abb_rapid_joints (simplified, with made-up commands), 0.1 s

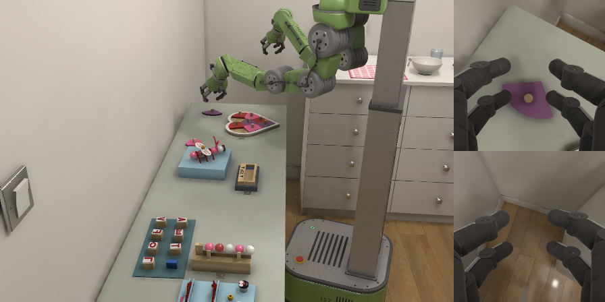R joints 35 -10 68 67 20 -105 140, 506 -559 214, 37 -53 -77, -82 -57 0, 35, tips 18 -26 146, 18 26 146, -18 26 147, -18 -26 147. L joints -26 15 52 28 33 -67 85, 663 -146 89, 46 -46 -76, -71 -70 -1, 36, tips 18 26 147, 18 -26 147, -18 -26 147, -18 26 147. Torso joints 662. Base. Camera -197 1839 899, 33 -83 -45, -93 -36 -1
T_ROB_R: MoveAbsJ [34.5,-10.2,67.9,67.2,20.0,-104.8,140.0], v10, fine, tool0;
T_ROB_R: g_MoveTo 35.5;
T_ROB_R: Set_thumb [18.4,-25.9,146.5];
T_ROB_R: Set_index [18.4,25.6,146.4];
T_ROB_R: Set_middle [-18.4,25.6,147.0];
T_ROB_R: Set_ring [-18.4,-26.1,147.0];
T_ROB_L: MoveAbsJ [-26.1,14.9,51.6,28.5,32.6,-66.7,85.0], v10, fine, tool0;
T_ROB_L: g_MoveTo 36.1;
T_ROB_L: Set_thumb [18.4,26.0,146.7];
T_ROB_L: Set_index [18.4,-26.1,146.7];
T_ROB_L: Set_middle [-18.4,-26.2,146.9];
T_ROB_L: Set_ring [-18.4,26.0,147.0];
Set_torso [661.6];
Set_base [0.0,0.0,0.0];

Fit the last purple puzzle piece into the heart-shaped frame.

T_ROB_R: MoveAbsJ [34.5,-10.1,67.8,67.2,20.0,-104.8,140.0], v10, fine, tool0;
T_ROB_R: g_MoveTo 35.3;
T_ROB_R: Set_thumb [18.4,-26.0,146.5];
T_ROB_R: Set_index [18.4,25.5,146.4];
T_ROB_R: Set_middle [-18.4,25.7,146.9];
T_ROB_L: MoveAbsJ [-26.1,15.2,50.4,28.2,32.3,-65.3,84.2], v50, fine, tool0;
T_ROB_L: g_MoveTo 33.5;
T_ROB_L: Set_thumb [18.4,24.0,146.7];
T_ROB_L: Set_index [18.4,-24.1,146.7];
T_ROB_L: Set_middle [-18.4,-24.2,146.9];
T_ROB_L: Set_ring [-18.4,24.0,147.0];
Set_base [0.0,0.1,0.0];
